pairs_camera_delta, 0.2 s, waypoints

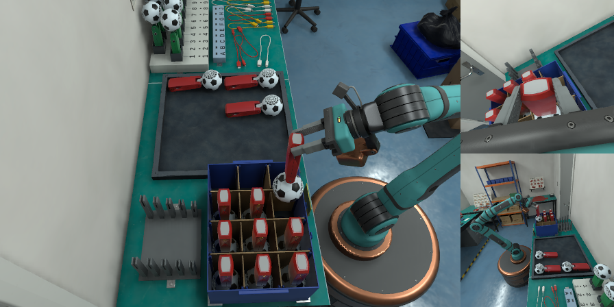R 156 -27 773, -83 28 48, 15 -71 68, 48. Base. Camera 1014, 0 -55 -83

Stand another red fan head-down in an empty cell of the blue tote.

position x=+7 y=+41 z=-24 rotation rx=+8.9 ry=-5.8 rz=-7.0 grip=-10 | base forward=+0 left=+0 turn_left=+0.0
